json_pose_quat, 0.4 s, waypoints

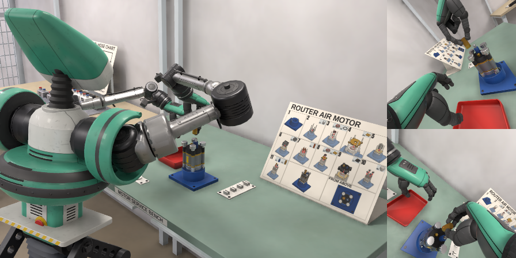R 507 -153 207, 0 -1 -100, 95 -31 0, 8, tips 15 36 124, 24 60 125, 6 59 125, -10 42 56, -22 42 51. L 621 -51 120, 5 -34 -94, -12 93 -34, 68, tips 15 -5 125, 24 -88 125, 6 -88 125, -10 -40 66, -22 -39 60. Base. Camera -747 -883 722, 81 48 -34, 51 -86 1
{"right": {"position": [0.507, -0.153, 0.207], "rotation": [0.003, 0.810, 0.586, -0.002], "gripper": 0.008, "thumb": [0.015, 0.036, 0.124], "index": [0.024, 0.060, 0.125], "middle": [0.006, 0.059, 0.125], "ring": [-0.010, 0.042, 0.056], "little": [-0.022, 0.042, 0.051]}, "left": {"position": [0.621, -0.051, 0.120], "rotation": [0.014, -0.061, 0.983, -0.172], "gripper": 0.068, "thumb": [0.015, -0.005, 0.125], "index": [0.024, -0.088, 0.125], "middle": [0.006, -0.088, 0.125], "ring": [-0.010, -0.040, 0.066], "little": [-0.022, -0.039, 0.060]}, "base": [0.000, 0.000, 0.000]}

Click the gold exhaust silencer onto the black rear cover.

{"right": {"position": [0.499, -0.148, 0.185], "rotation": [0.000, 0.807, 0.590, -0.003], "gripper": 0.000, "thumb": [0.017, 0.049, 0.119], "index": [0.023, 0.053, 0.122], "middle": [0.006, 0.053, 0.122], "little": [-0.022, 0.041, 0.051]}, "left": {"position": [0.622, -0.051, 0.121], "thumb": [0.015, -0.004, 0.125], "little": [-0.021, -0.039, 0.060]}}
